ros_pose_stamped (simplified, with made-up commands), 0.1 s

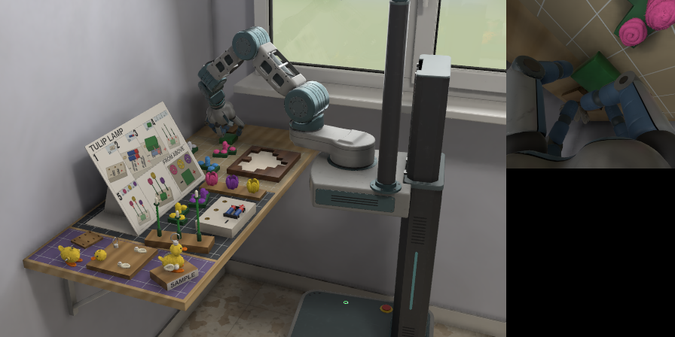R 591 -340 48, -4 -50 -87, 100 -8 0, 71, tips 0 -45 158, -5 0 135, 0 45 158, -41 0 158. Base. Camera -165 1842 967, 26 -87 -42, -96 -28 -2
pose: {position: {x: 0.5906, y: -0.3397, z: 0.0481}, orientation: {x: 0.708, y: 0.657, z: -0.191, w: 0.175}}
gripper: {position: 0.0708}
thumb: {thumb_x: 0.0000, thumb_y: -0.0447, thumb_z: 0.1578}
index: {index_x: -0.0045, index_y: 0.0000, index_z: 0.1350}
middle: {middle_x: 0.0000, middle_y: 0.0451, middle_z: 0.1575}
ring: {ring_x: -0.0409, ring_y: 0.0000, ring_z: 0.1575}
base: {forward: 0.0000, left: 0.0000, turn_left: 0.000}

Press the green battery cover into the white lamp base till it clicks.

pose: {position: {x: 0.5894, y: -0.3440, z: 0.0260}, orientation: {x: 0.708, y: 0.657, z: -0.190, w: 0.176}}
gripper: {position: 0.0711}
thumb: {thumb_x: 0.0000, thumb_y: -0.0448, thumb_z: 0.1577}
index: {index_x: -0.0175, index_y: 0.0000, index_z: 0.1190}
middle: {middle_x: 0.0000, middle_y: 0.0453, middle_z: 0.1575}
ring: {ring_x: -0.0408, ring_y: 0.0000, ring_z: 0.1576}
